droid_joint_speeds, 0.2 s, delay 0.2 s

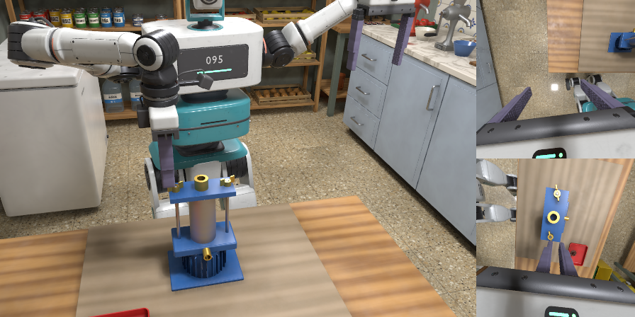R joints 119 39 -105 89 -68 94 -35, 488 -213 291, 0 0 -100, 99 -13 0, 17. L joints 155 54 -123 90 -54 113 -147, 379 347 448, 0 0 -100, 0 -100 0, 128. Torso joints 340. Base. Camera 1165 -334 732, -80 32 -50, 36 93 2

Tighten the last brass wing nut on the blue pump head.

[0.00, -0.01, 0.03, 0.08, 0.01, 0.00, -0.06, 0.68, 0.00, 0.00, 0.00, 0.00, 0.00, 0.00, 0.00, 0.00, 0.000, 0.000, 0.000, 0.00]
